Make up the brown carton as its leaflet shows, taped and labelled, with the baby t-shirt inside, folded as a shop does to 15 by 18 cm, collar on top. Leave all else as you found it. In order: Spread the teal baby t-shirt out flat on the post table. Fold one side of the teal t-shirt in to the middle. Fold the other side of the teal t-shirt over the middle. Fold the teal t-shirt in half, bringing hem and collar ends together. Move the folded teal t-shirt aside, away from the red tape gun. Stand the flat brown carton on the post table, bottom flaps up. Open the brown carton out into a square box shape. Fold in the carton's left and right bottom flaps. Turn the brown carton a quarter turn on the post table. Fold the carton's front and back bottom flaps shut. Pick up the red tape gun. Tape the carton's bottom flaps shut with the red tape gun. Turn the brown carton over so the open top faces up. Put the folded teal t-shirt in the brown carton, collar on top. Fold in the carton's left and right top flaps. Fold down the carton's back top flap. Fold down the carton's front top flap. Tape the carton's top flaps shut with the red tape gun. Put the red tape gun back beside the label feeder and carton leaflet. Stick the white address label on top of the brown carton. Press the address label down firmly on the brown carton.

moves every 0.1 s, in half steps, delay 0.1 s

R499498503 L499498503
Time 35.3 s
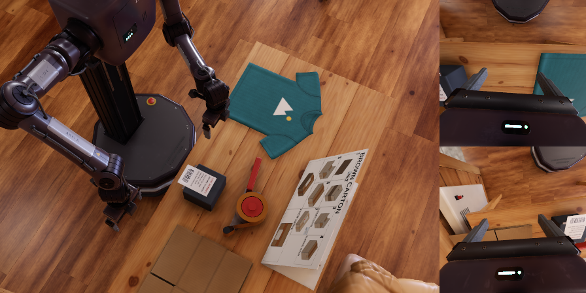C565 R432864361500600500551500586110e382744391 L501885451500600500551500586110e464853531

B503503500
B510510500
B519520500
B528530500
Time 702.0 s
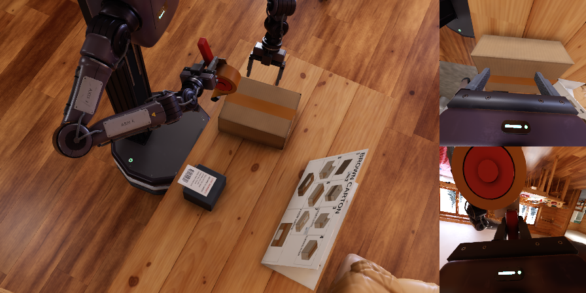C565 R499826482537525589409527531022e406786388 L543870490485591460594501467099e537783587

R520484478501500504500 L500488519
R525484474501500504500 L498490520500500500496
R530484470503500503500 L497490522
R537486466501502504500 L498490524
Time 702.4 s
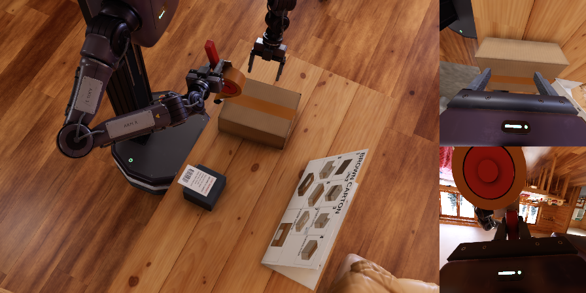C565 R503824478536525590408523531022e408787388 L544868494485591460594501467095e536782590

R538488463501502504500 L498492524
R540488463501500502500 L496492525500500500497
R539488461501500502500 L494492525
R539488461501500504500 L493492523
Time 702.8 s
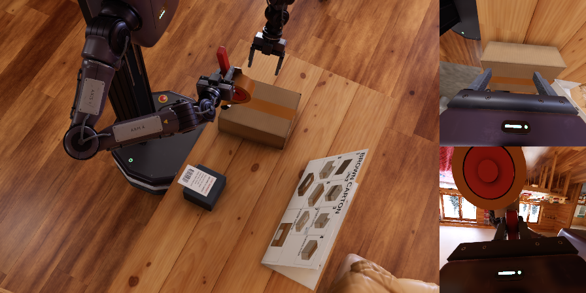C565 R513821468536526590407519531022e414791388 L544866499485591460594501467092e533780596

R536490462502500506500 L491494524
R532492464502500506500 L491494522500500500497
R527496463500500506500 L490494520
R524498464498502505500 L488496519
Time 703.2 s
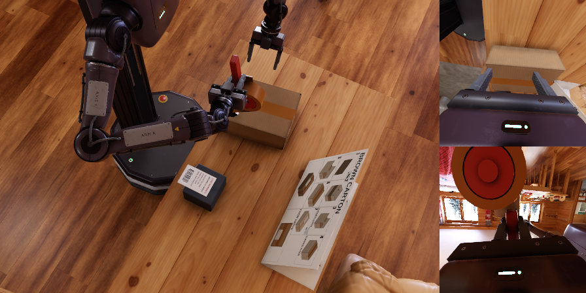C565 R521820460534526590406513532022e421794388 L542865504485591460594501467089e531779600

R519502464491502503500 L486498515
R515506465485500505500 L485498512500500500497
R512510462481500507500 L482498510
R511514460479502505500 L482500508500498500500
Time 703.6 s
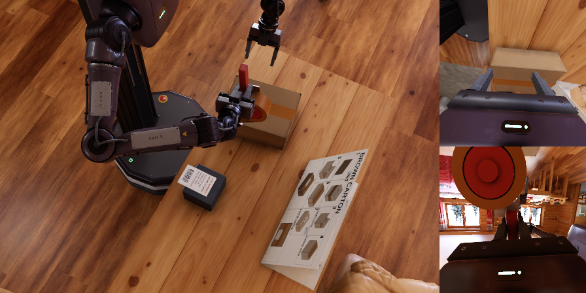C565 R526821451533535588406511531022e426792387 L539865507485591460594501467086e529779603

R511516460477502506500 L477500506502498499500e501492502
R510516463477502508500 L477500506503498501500e502494499
R505510477485500505500 L486500503
L494500502
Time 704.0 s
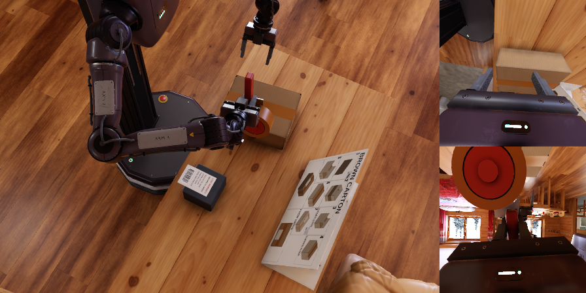C565 R529825443532551580405511531022e431789386 L535865508485591461595502469086e529778604

hold
R496496501 L497498503
hold
hold
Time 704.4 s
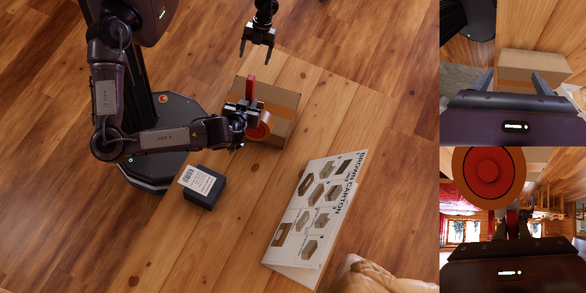C565 R529826442531551580405511530022e431789386 L535865508485591461595502469086e529778604

hold
R496496501 L496500501
L496500501
hold
R499496503
hold
R499502492492500503500 L492500503502498499497
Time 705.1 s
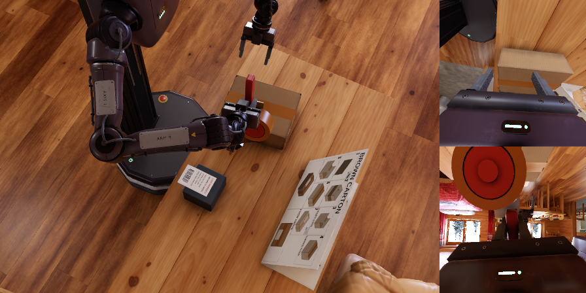C565 R529825442531551580405511530022e431789386 L535865508485591461595502469086e529778604

R503514473481502507500 L480500503
R505520460473502507500 L472502504502496499500
R504524458469500509500e535482498 L467502503504494501500
R503524461470500511500e535472496 L465502502504494501500
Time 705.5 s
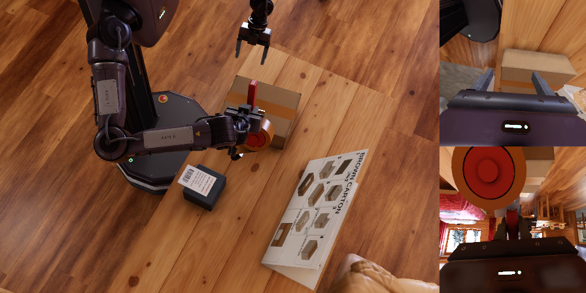C565 R530830435528566569405510529022e436786386 L530866508487592463596503472083e529779604

R503524461470502511500e533472497 L465504502504494501497
R501524460470502511500e531472498 L465504502504494501496
R499524462472500510500e532472500 L464504500504494501500
R500526464472502510500e534474501 L464504500506494500500
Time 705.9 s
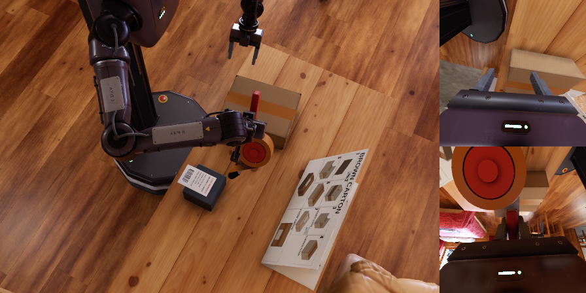C565 R531836427523580555404508528022e440782385 L523867508488593466597504476079e529780604

R499530466470502511500e535476503 L462502501506494500500
R498532463465502510500e533474503 L462504501504494501496
R498534463463502511500e540468505 L464504500504494501500
R495536461464502513500e543470508 L466504499504494501500
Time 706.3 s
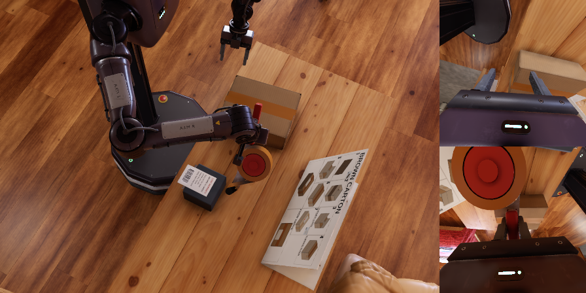C565 R531844417515594531404506528022e448774385 L514868508489595469598505481075e531782600

R496538463464502513500e546470511 L466504499504494501500
R496542463464502513500e552476516 L468504499506494500497
R496542465464502513500e553480520 L468502499506494500500
R494542466466502512500e554484521 L470502500504494501500
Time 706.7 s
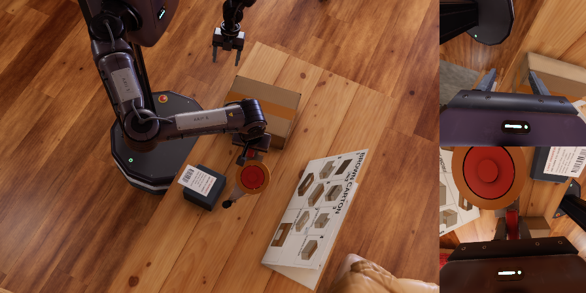C565 R531854409505600506404503528022e457769388 L507869507490596473599506486072e532784596

R496542470468500511500e553488526 L473504501503496501500
R497540473471500508500e549496525 L477502500503496501497
R498542477475502507500e545506527 L478502499504496501500
R500542481479502507500 L479502501504496501500
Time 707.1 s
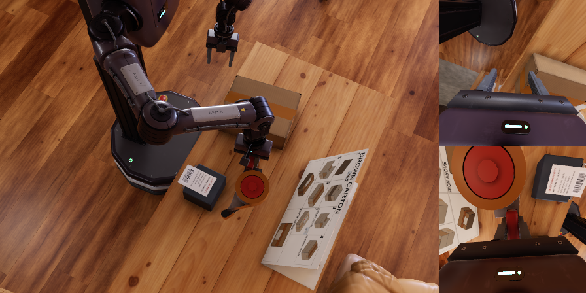C565 R530865402498599485404502528022e466768393 L502870506490596475599507490069e534787592

R504540488485500505500 L485500499
R503542490491500503500 L487502500500498500497
R506542494492500501500 L492500501
R506542494492500501500 L494500502
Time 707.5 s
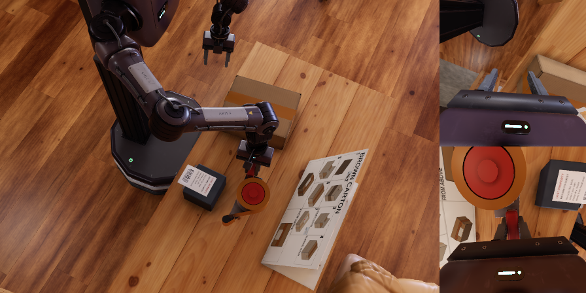C565 R532875399495598478404501528022e472773398 L500870506491597476599507492066e534787590

R504544494
R505542496494500500500
R503538497
R504534499
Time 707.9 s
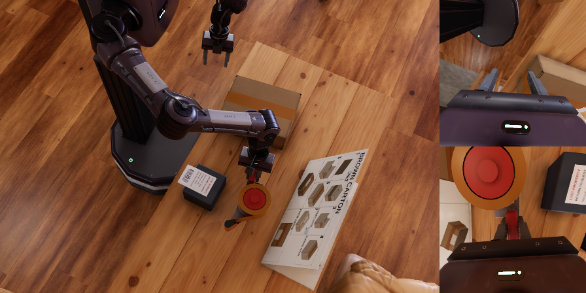C565 R533885398494597476404501528022e476779402 L500870506491597476599508492066e534788590

R500530500
R498526501
R499524503 L498498501502500499500
R499524503
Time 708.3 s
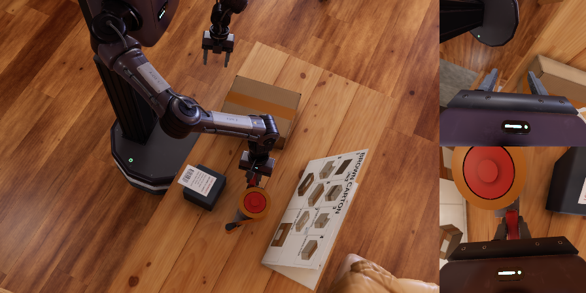C565 R534892398494597476404501528022e477783404 L500870506491597476599507492066e534788590

R499522503 L498498501500500500500
R499518504
R499514503 L497500503
R499510503
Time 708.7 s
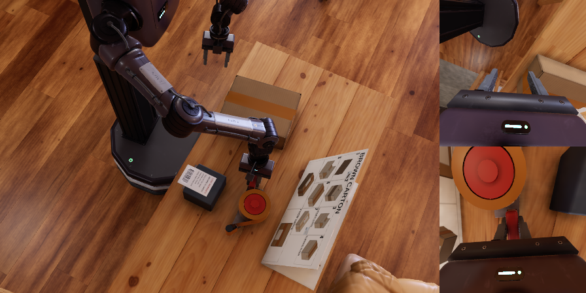C565 R534898398494597476404501528022e478786407 L500870506491597477599507492066e534788589

R499506503
R499500503496500501500
hold
R498496501
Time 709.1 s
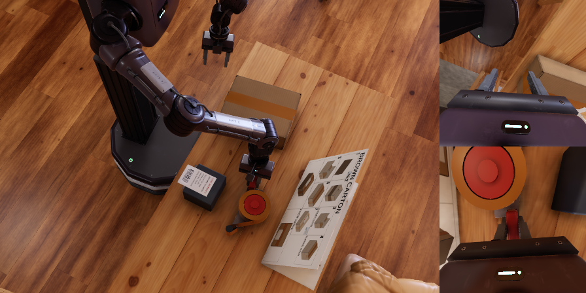C565 R534899399494597475404501528022e479787408 L500870506491597477599508492066e534788590

hold
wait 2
R496498501
R494500502
R492502501496502501500
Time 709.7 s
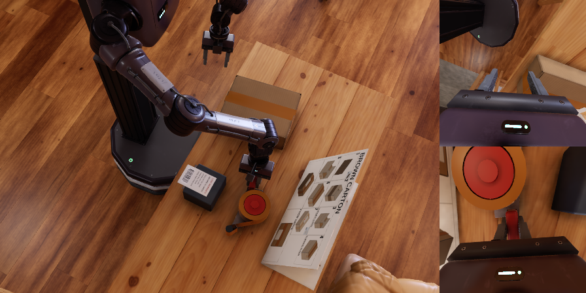C565 R534900399494597475404501528022e479788408 L500870506491597477599508492066e534788590

R492504501
R494504502
R496502501498500501500
R496502501
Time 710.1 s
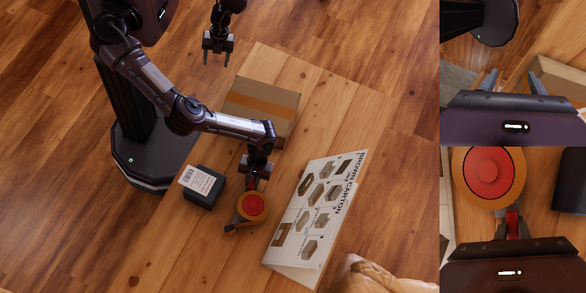C565 R533902399493597475404500529022e479789409 L500870506491597477599508492066e534788590

R496502501
R496502501
R498500501
R498500501
